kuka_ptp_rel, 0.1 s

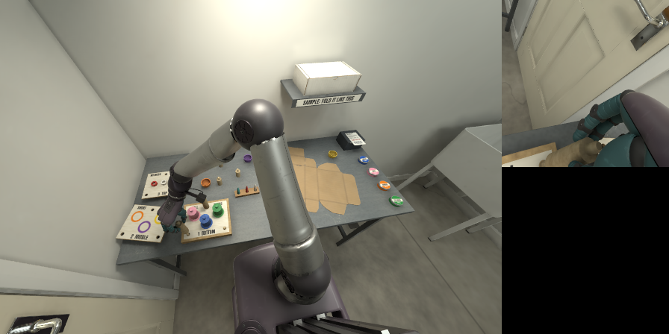R joints -21 41 29 100 25 48 -110, 300 374 137, -1 0 -100, -72 69 0, 18, tips 15 29 124, 24 62 125, 6 63 126, -11 43 56, -22 42 51. Torso joints 726. Base. Camera 17 142 787, 62 -11 -78, -17 -98 0

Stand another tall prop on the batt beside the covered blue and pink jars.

PTP_REL {A1 0.39, A2 0.89, A3 0.28, A4 0.62, A5 0.25, A6 -1.34, A7 -1.16}
GRIP(3.8)
